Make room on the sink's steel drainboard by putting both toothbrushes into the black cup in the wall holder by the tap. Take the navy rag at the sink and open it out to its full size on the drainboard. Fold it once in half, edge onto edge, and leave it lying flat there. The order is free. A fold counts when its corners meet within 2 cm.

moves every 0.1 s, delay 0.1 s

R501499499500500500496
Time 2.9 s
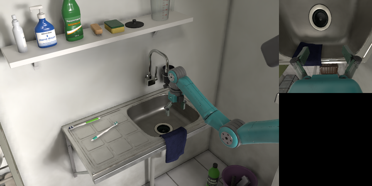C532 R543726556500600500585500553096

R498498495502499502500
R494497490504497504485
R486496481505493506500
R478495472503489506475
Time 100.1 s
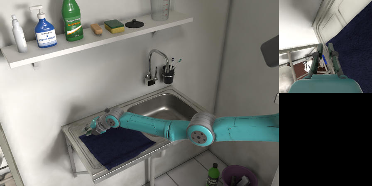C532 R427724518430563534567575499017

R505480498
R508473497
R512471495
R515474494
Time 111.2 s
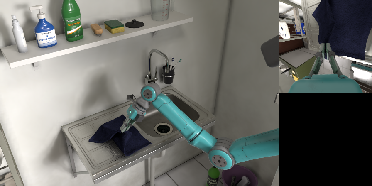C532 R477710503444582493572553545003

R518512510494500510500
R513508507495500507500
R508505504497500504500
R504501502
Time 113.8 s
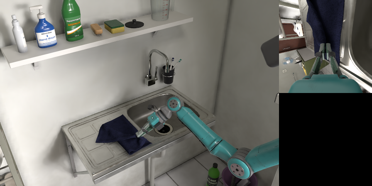C532 R494728513424563481555576535003

R501499500
R501498499500500501500
hold
hold
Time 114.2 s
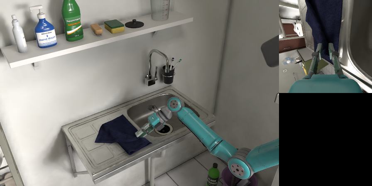C532 R494728513424562481554577534019

R501498500
R502496500
R504493498
R505488495
R506483492
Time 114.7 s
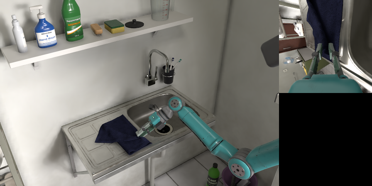C532 R495726513424562481554577534019

R506478490
R506477488
R504481489
R502487492
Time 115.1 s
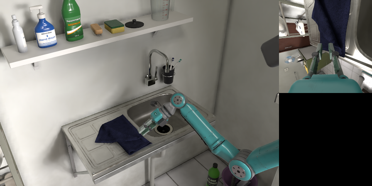C532 R498718508424562481554577534019

R501493496
hold
hold
hold
hold
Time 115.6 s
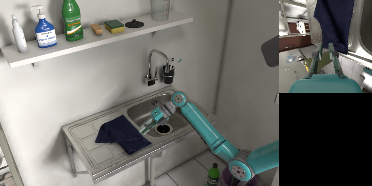C532 R498715507424562481554577534019

hold
R501498500
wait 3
R494499500503500498503
R485499500508501496508
R472499500514501494500
R461499502520501491514
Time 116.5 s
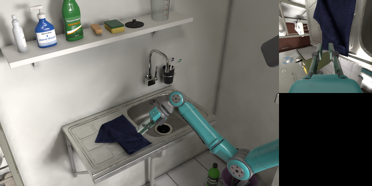C532 R494716507426565485557573538019

R451500502524501488500
R446500502526501486503
R445502502524501486500
R448503503521501487500
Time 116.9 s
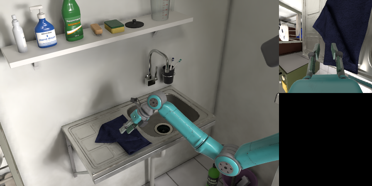C532 R474717509439579509568546557037

R451505502518500488500
R453506501516500489500
R459505501514500491500
R466503501511500492500
